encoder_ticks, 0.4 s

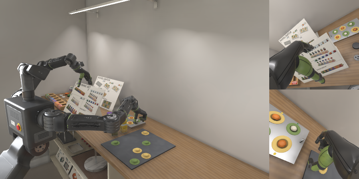R joints 88 57 -80 80 64 -69 41, 613 -399 53, 1 0 -100, 96 -27 1, 35, tips 15 12 114, 15 80 113, 6 44 72, -10 40 65, -21 39 58. L joints 134 15 -85 89 96 -97 75, 427 -12 317, 0 0 -100, -100 0 0, 96, tips 15 12 123, 21 -106 124, 4 -106 125, -13 -107 122, -28 -104 102. Torso joints 333. Base. Camera -457 -1135 645, 78 58 -25, 60 -80 3
3052,2698,1137,2955,2772,1267,2514,35,15,12,114,15,80,113,6,44,72,-10,40,65,-21,39,58,3567,2214,1079,3057,3143,949,2899,96,15,12,123,21,-106,124,4,-106,125,-13,-107,122,-28,-104,102,333,0,0,2048

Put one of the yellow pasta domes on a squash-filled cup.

3014,2809,1156,2972,2797,1304,2460,36,15,12,112,15,82,113,6,44,74,-10,41,67,-21,39,60,3566,2216,1079,3058,3142,949,2899,96,15,12,123,21,-106,124,4,-106,125,-13,-107,122,-28,-104,102,334,0,0,2048
